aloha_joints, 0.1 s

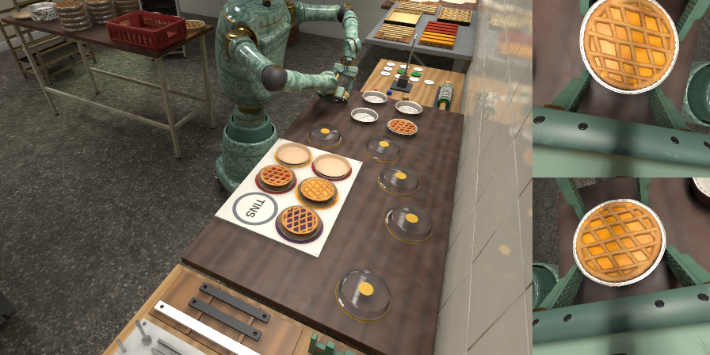R joints 99 40 -107 107 -77 38 -52, 479 -30 16, 0 71 -70, 100 1 1, 110. L joints 102 39 -104 108 -97 57 -41, 479 59 16, 0 -50 -87, -100 -1 0, 80. Torso joints 245. Base. Camera 845 -1463 790, -34 67 -66, 89 45 0
[1.779, 0.680, -1.815, 1.891, -1.695, 1.001, -0.708, 0.72, 1.735, 0.699, -1.872, 1.860, -1.349, 0.663, -0.915, 1.00, 0.245, 0.000, 0.000, 0.000]

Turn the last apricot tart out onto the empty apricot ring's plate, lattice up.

[1.780, 0.680, -1.814, 1.893, -1.695, 1.001, -0.706, 0.72, 1.749, 0.694, -1.877, 1.873, -1.367, 0.646, -0.875, 1.00, 0.244, 0.000, 0.000, 0.000]
